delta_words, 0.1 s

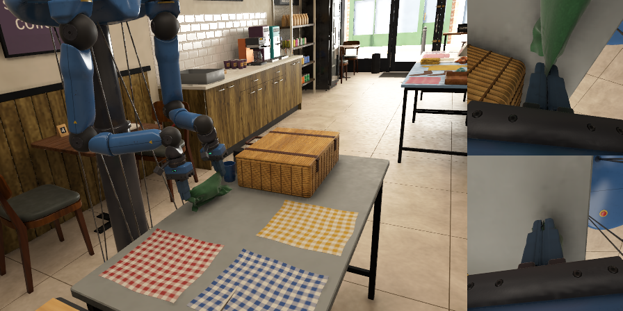R -219 573 1176, 12 99 -7, -88 14 45, 3. L -95 571 1369, 22 97 12, -88 15 44, 6. Base. Camera 1451, -3 34 94, 100 7 0

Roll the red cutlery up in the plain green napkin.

R right 9 down 10 near 5 tipaway 1 tipleft 1 close 3 L right 9 down 10 near 6 tipaway 1 tipleft 1 close 6 B500500500
